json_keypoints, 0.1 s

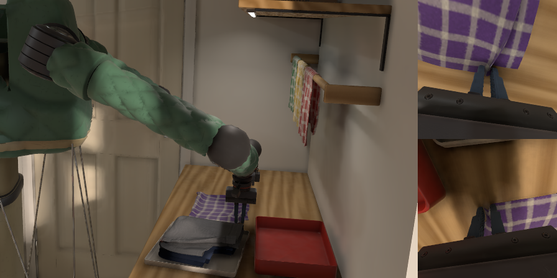R 710 16 813, 0 0 -100, -96 27 0, 13. L 800 238 814, 0 0 -100, 27 96 0, 13. Base. Camera 250 -1641 1529, 19 95 -23, 98 -18 5
{"right": {"points": [710.4, 15.9, 933.4, 726.0, 11.8, 813.4, 694.3, 20.5, 813.5]}, "left": {"points": [800.2, 238.1, 933.7, 804.3, 254.0, 813.7, 795.3, 222.0, 813.7]}, "base": [0.0, 0.0, 0.000]}

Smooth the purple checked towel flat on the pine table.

{"right": {"points": [707.1, 16.8, 930.0, 721.6, 12.9, 810.0, 692.3, 21.0, 810.0]}, "left": {"points": [798.2, 235.6, 929.9, 802.5, 250.6, 809.9, 794.2, 220.8, 809.9]}}
